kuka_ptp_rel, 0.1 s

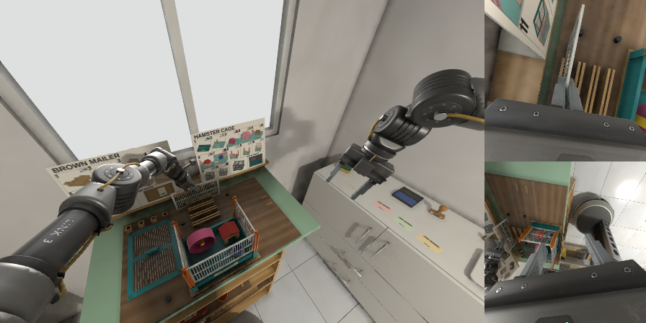R joints 123 57 -113 115 -72 28 16, 461 -325 1247, 0 31 -95, -70 -68 -22, 70. L joints 78 10 -118 26 -40 38 60, 733 199 972, 18 -42 -89, -91 -41 0, 4. Torso joints 912. Base. Camera 136 -5 1620, 78 -4 -63, -5 -100 0

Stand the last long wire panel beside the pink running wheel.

R: PTP_REL {A1 0.01, A2 0.01, A3 0.02, A4 0.09, A5 0.01, A6 -0.02, A7 0.09}
L: PTP_REL {A1 1.12, A2 1.12, A3 1.38, A4 2.47, A5 -1.34, A6 -1.51, A7 -0.38}
L: GRIP(0.0)
